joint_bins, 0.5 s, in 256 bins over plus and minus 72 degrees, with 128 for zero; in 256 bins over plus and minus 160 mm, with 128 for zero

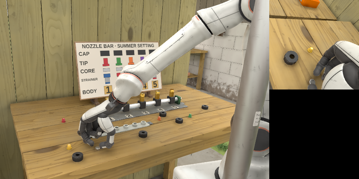R joints -57 2 130 -24 18 22, 328 424 12, -4 -5 -100, 67 74 -7, 11, tips 24 43 155, 25 90 157, 9 62 105, -14 57 94, -31 55 84. Torso joints 426. Base. Camera -432 534 467, 91 -29 -29, -29 -96 5

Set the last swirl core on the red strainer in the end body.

128 130 129 125 125 133 0 128 132 128 129 120 128 128 128 128 128 128 128 128 128 128 128 128 128 128
